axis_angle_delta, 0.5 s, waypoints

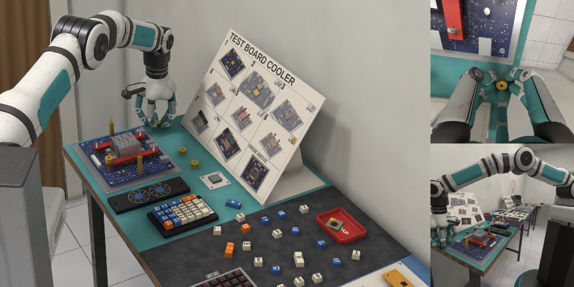R 740 -234 18, 0 0 -100, 97 -24 0, 28, tips 0 -22 147, 21 -7 146, 13 18 147, -13 18 147, -21 -7 146. Base. Camera -953 -409 1085, 83 1 -56, 3 -100 4

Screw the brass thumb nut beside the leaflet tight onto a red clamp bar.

position: 0.0 0.0 0.0; gripper: 0.4; thumb: 0.0 0.7 0.0; index: -0.5 0.2 0.0; middle: -0.4 -0.5 0.0; ring: 0.5 -0.7 0.0; little: 0.6 0.3 0.0
base: 0.0 0.0 0.0
